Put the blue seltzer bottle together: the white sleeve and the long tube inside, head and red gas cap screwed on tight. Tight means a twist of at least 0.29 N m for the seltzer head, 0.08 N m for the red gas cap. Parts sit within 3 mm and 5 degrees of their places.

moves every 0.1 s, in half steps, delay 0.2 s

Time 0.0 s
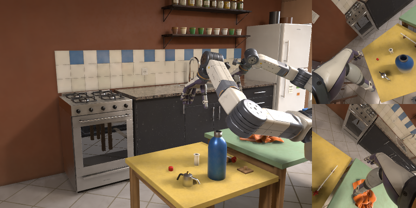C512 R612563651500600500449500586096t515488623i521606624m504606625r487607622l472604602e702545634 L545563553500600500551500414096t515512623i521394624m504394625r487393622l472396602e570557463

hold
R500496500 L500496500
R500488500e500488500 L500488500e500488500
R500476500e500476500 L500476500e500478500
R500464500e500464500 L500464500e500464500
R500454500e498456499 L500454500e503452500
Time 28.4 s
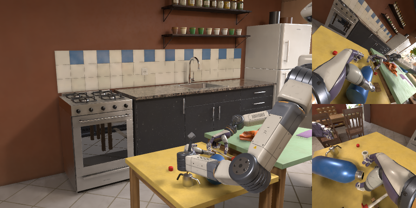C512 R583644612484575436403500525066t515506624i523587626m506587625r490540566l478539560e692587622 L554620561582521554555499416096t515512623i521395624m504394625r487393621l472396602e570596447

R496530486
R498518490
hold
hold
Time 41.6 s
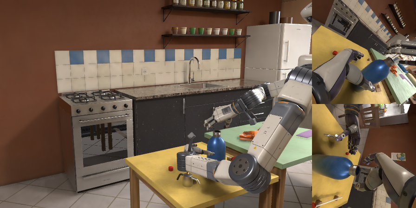C512 R572595578486577562402500478078t515502624i523594625m506596625r490541563l478540556e649560625 L554620561582521554555500417096t515512623i521395624m504394625r487393621l472396602e570596447

R468500567467476490500r500500502e561476540
R466500566468474488500r500500502l500500502
R466502566469474487500r500499501
R465508568468476485500
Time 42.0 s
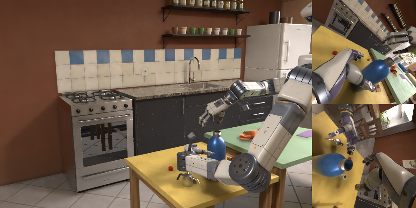C512 R566595590484590541408501462075t515501624i524592625m506592625r490541565l479539558e660554633 L554620562582521554555499417096t515512623i521395624m504394625r487393621l472396602e570596447

R466520566469476484500
R467546562471476485500
R471576552475476486500
R477602541481478486500
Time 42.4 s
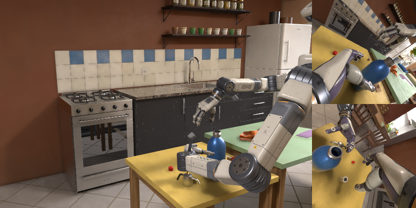C512 R560598602489598519416501446075t515501624i523591625m506592625r490540566l479539560e661553634 L554620561582521554555499417096t515512623i521395624m504394625r487393621l472396602e570596447

R481612534485480487500
R485618527488484490500
R487614521491486492500
R494598513494492495500
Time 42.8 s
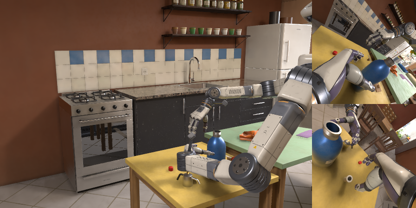C512 R555618610497600504424500435075t515501624i523591625m506592625r490540566l479539560e653563626 L554620562582521554555499416096t515512623i521395624m504394625r487393621l472396602e570596447

R498576506
R502544501
hold
hold
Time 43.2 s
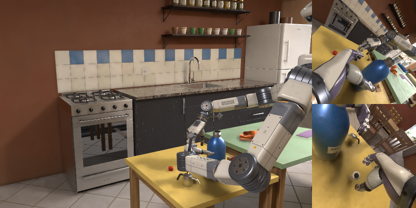C512 R554636612500600499427500431075t515501624i523591625m506592625r490540566l479539560e647570619 L554620562582521554555499416096t515512623i521395624m504394625r487393621l472396602e570596447

hold
hold
hold
hold
hold
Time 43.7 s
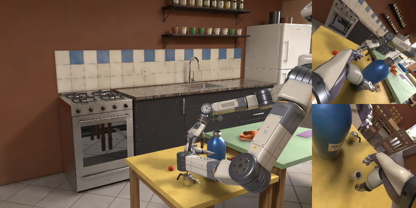C512 R554637612500600500427500431075t515501624i523591625m506592625r490540566l479539560e648570619 L554620562582521554555499416096t515512623i521395624m504394625r487393621l472396602e570596447

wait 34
R500516500500498500500t500506500i500495500m500495500 L515508513502500501500
R500532503 L530516526
R500542500501498498500i500495500m500495500 L544520535
R500538503t500505500i500495500m500495500 L545518537
R500536500t500505500m500495500 L543514532
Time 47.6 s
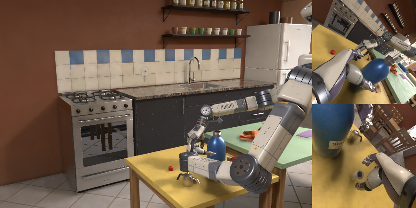C512 R554642612500600500428500431065t515507624i523587625m506587625r490540566l479539560e646572616 L559623566582521554555500416096t515512623i521395624m504394625r487393621l472396602e572598450

R502530501t500508500i500496500l500500499 L539512526
R501518498t500502500i500499500l501500500 L537510524
R500508500t500508500i500495500m500496500r500500499l500500499 L537510524
Rt500498500i501500500m501500500r500501500l500500501 L536508523e505508510
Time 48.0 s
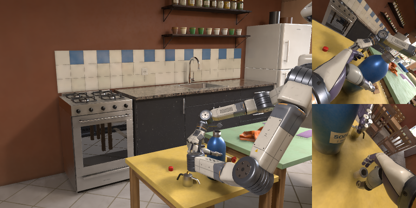C512 R555648612501600500428501430054t515513624i523582625m506583625r490540566l479539559e644574613 L567625571582521554555500416096t515512623i521395624m504394625r487393621l472396602e575601453

R500500500i500501500e500494506 L533508520
Ri500502500m500502500r500500501 L518504513
hold
hold
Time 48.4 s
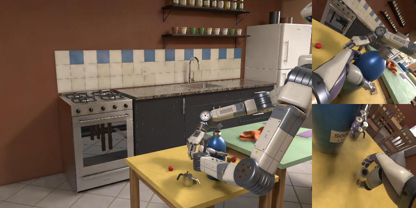C512 R555648612501600501428501430055t515512624i524582625m507582625r490541566l479539560e644573613 L573627575582521554555500416096t515512623i521394624m504394625r487393621l472396602e576602455

L500500500
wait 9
Rt500506500i500495500m500495500 Lt500491501i500509501m500505500r500506500l500503502
hold
Ri500495500m500495500 Lt500492501i500503501m500505500r500506500l500503502
Rt500504500i500495500m500495500 Lt500499500m500505500r500506500l500504502
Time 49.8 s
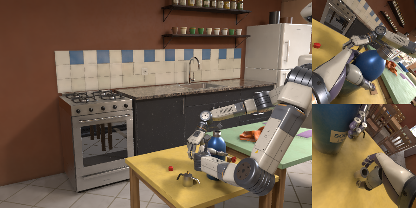C512 R555648612500600501428501430048t515515624i524578625m506579625r490540566l479539560e644573613 L573627576582521554555500416091t515506624i521401625m504397625r488398621l472398604e576602455

Rt500504500i500495500m500495500 Lm500505500r500506500
Ri500495500m500495500 Lm500505500r500506500l500503502
Rt500504500i500495500m500495500 Lt500497501m500501500r500501500l500503502
Rt499504500i500495500m500495500 Lt500489501i500505501m500501500r500502501
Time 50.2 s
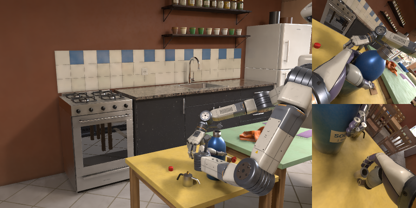C512 R555648612500600501428501430038t516520624i524573625m506573625r490540566l479539560e644573613 L573627576582521554555500417091t515506624i521398625m504402625r488403621l472402606e576602455

Rt499504500i500495500m500495500 Lt500482502i500508502m500503500r500503501
Rt500504500i500495500m500495500 Lt500479501i500510502m500505500
Rt500504500i500495500m500495500 Li500510502m500506500
Rt500505500i500495500m500495500 Li500511502m500507500l500501500
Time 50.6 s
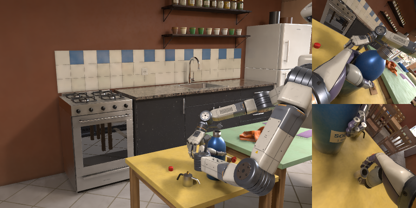C512 R555648612500600501428501430028t515524624i524567625m506567625r490540566l479539560e644573613 L573627575582521554555500417087t515502624i521399625m504402625r487403622l472405607e576602455

Rt500505500i500495500m500495500
Rt500503499i500499499m500499499 Li500509501
Rt501510497i499496498m500497498r500500498l500500498
Rt501516496i499494498m500494497r500500497l501500497
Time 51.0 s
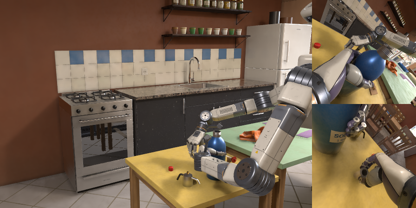C512 R555648612500600501428501430022t515526625i524563626m506564626r490540566l479539560e644573613 L573627576582521554555500417086t515502624i521401626m504402625r487403622l472405607e576602455

R500494500t502517495i499492498m500492497
R500480500t501516496i499491498m500491497r500500497l501501497
R500466500r500500497
R500454500l501500498
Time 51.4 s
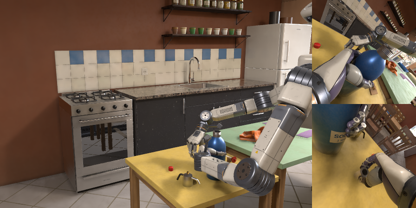C512 R555646612500600501428501430020t515528624i524563625m507564625r490540563l479539557e644573614 L573627576582521554555500416085t516502624i521402625m504402625r487403622l472405607e576602455

R500460500t501513497i498493498m499492497r500500497l500500498
R500476500t501511497i499494498m499493497l500500498
Rr500500497l500500498
Rm500494498r500501497l500501498
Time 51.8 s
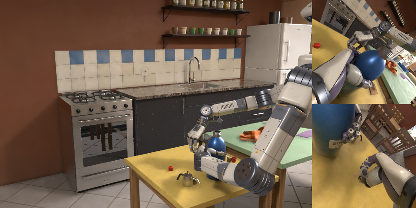C512 R555639612500600501428501430020t515528624i524563625m506564625r490540560l479540554e647570618 L573627576582521554555500417085t515502624i521402625m504402625r487403622l472405607e576602455

Rl500501498
R500496500
R500474497
R500446497r499501499l500501499
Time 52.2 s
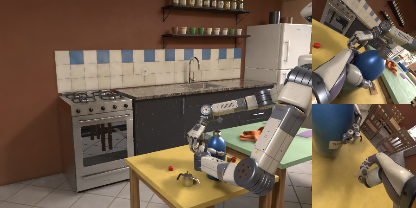C512 R555639612501600501428501430020t515528624i524562625m506564625r490541557l479541552e647570618 L573627576582521554555500416085t515502624i521402625m504402625r487403622l472405607e576602455

R504418490497496497500
R507402482494492495500e509454529
R512396471491490492500r500502499
R515394465489488488500t501513497m500493497
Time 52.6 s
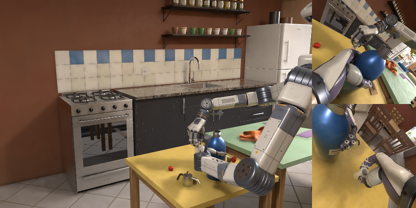C512 R555625610502600499430501429020t515528624i524562625m506564625r490542556l478542551e649564623 L573627576582521554555500417085t515502624i521402625m504402625r487403622l472405607e576602455

R516394461488486487500t502515496i498493498m500492497
R516396461488486487500t502517495i498492497m500491496
R515396458489486485500e483454504
R517398456489486485500e482450503
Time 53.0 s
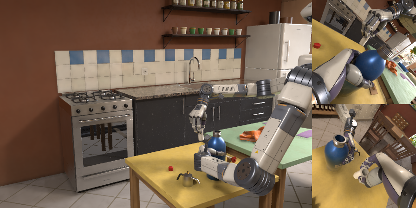C512 R559604603510599492436500423020t515528624i524562625m507564625r490543556l478542551e648556626 L573627576582521554555500416085t515502624i521402625m504402625r487403622l472405607e576602455

R522406447489486485500i499492498m499492497
R527422436489486485500
R533454420490484484500 Lt499481501i500507502l501501501
R538484414490486484500
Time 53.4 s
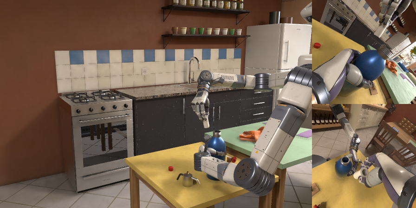C512 R563585592520597487444500417020t516528624i524562625m506563625r490543556l478542551e645548626 L573627576582521554555500416085t515502624i521402625m504402625r487403622l472405607e576602455

R532512427492490488500t501514496i499493498
R522522450495494493500t501511498i499495499m500494498
R511520475498496496500t501512497i499494498
Rt501511497
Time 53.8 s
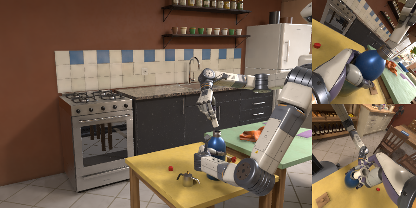C512 R570585578529594484451501413020t516528624i524562625m506564625r490543556l478542551e643551624 L573627575582521554555500417086t515502624i521401625m504402625r487403622l472405607e576602455

Ri499494498
hold
hold
R500504500499500502500
R500506500
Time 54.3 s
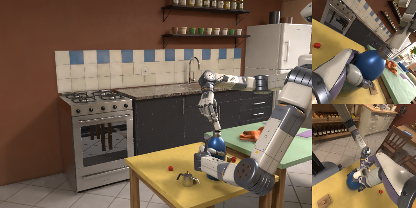C512 R570586576530594484451501413020t516528624i524562625m506564625r490543556l478542551e643551624 L573627575582521554555500417086t515502624i521401625m504402625r487403622l472405607e576602454

R499508502
R499508502
R496508502
R495504503
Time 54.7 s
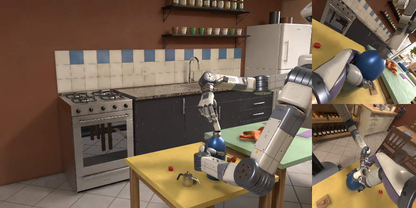C512 R570587577530594484451500413020t516528624i524562625m506564625r490543556l478542551e643552624 L573627575582521554555500417086t515502624i521401625m504402625r487403622l472405607e576602455

R492502503 Lm500506501l499501501
R493502505
R500504500502500507500e506492508
R508504497508500515500e520496517 Ll500499500
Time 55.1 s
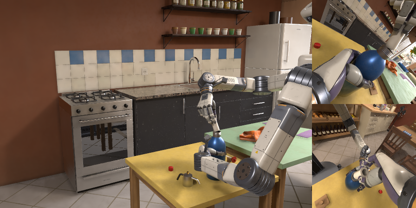C512 R569588577530594483451500413020t516528624i524562625m506564625r490543556l478542551e642552623 L573627575582521554555500417086t515502624i521401625m504402625r487403622l472406607e576602455

R515506492512500523500e534502525
R519508490515500529500
R519512490516500530500 Ll501501500
R519514490515500529500
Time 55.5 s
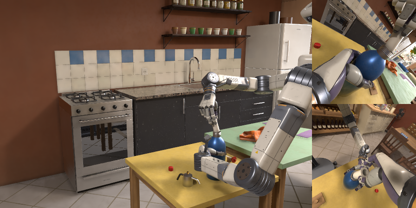C512 R571590576516598491452500413020t516528624i524562625m506564625r490543556l478542551e648552627 L573627575581521554555500417086t515502624i521401625m504402626r487403622l472405607e576603454

R511510494510500519500
R505504497 Ll499499500
hold
hold
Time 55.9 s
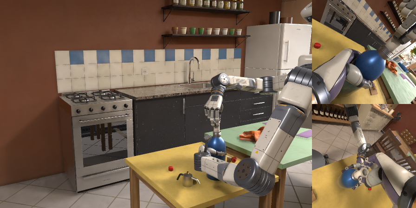C512 R573592575503600498452500413020t516528624i524562625m506564625r490543556l478542551e654554630 L573627575581521554555500417086t515502624i521401626m504402626r487403622l472406608e576602454

hold
R500512500500500503500
R503524500502500504500
R504530498502500504500
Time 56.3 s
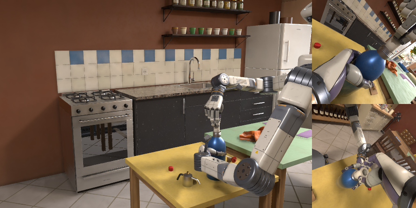C512 R572592575502600498452500413020t516528624i524562625m506564625r490543556l478542551e654554630 L573627575582521554555500417086t515502624i521401625m504402626r487403622l472405607e576602454

R503524500502500504500
R501514498t500511497
R500506500
hold
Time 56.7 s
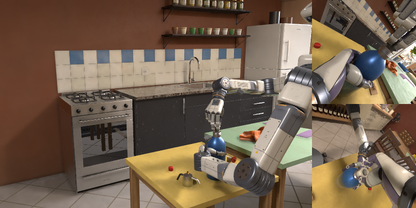C512 R573597575500600499452499412020t516528624i524562625m506564625r490543556l478542551e656557630 L573627575582521554555500417086t515502624i521401625m504402626r487403622l472405607e576602454

hold
hold
Rt500506499i499497499m500497499
R499502502t500499500i500499500m500499500
Rt500498500i500502500m500502500
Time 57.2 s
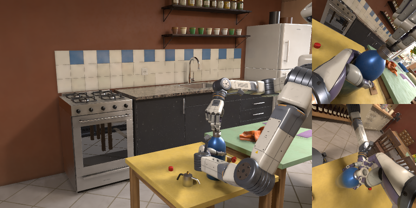C512 R573597575500600499452499413020t516527624i524562625m506564625r490543556l478542551e656557630 L573627575582521554555500417086t515502624i521401625m504402626r487403622l472405607e576602455

R500502503t500496500i500504500m500504500
Rt500491500i500513500m500512500r500499502l500499501
Rm500510500r500496503l501497503
Rt500495500i500508500r500499505l501498505
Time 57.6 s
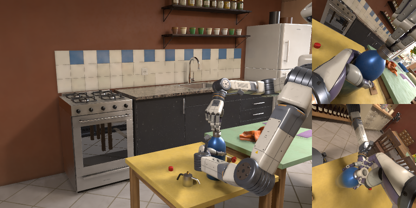C512 R573598575500600499452499413030t516522624i524567625m506569626r490543556l478542551e656557630 L573627575582521554555500417086t515502624i521401625m504402626r487403622l472405607e576602455

Rt499500500r500499504
Rr500500507l500500502
R502488501t500494500i499507500m500507500r500499505l500500503
R506464505500502500500 Lr501503500l500501501
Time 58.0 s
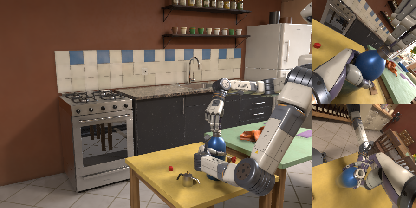C512 R573598575500600499452499413042t515518624i524575625m506575625r490541562l479539556e656557630 L573627575582521554555500417086t515502624i521401625m504402626r487403622l472405607e576602454

R519452524500508500500r500500502l500500503
R540460551500514500500t500498500r500500501e556472533
R559478572501520498500
R568500583500522500500
